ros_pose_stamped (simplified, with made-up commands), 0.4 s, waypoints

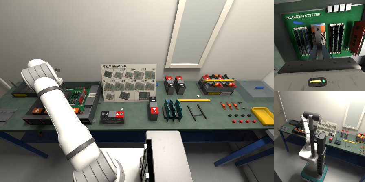R 517 -539 98, 0 0 -100, -100 0 0, 17. Base. Head -90 46. Camera -76 69 737, 0 -70 -72, -100 0 0
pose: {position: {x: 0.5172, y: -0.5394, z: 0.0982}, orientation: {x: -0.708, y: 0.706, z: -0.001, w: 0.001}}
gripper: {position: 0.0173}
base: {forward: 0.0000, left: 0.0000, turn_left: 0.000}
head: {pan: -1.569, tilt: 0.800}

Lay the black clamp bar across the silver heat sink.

pose: {position: {x: 0.5162, y: -0.5381, z: 0.0904}, orientation: {x: -0.708, y: 0.706, z: -0.001, w: 0.001}}
gripper: {position: 0.0128}
base: {forward: 0.0002, left: 0.0000, turn_left: 0.000}
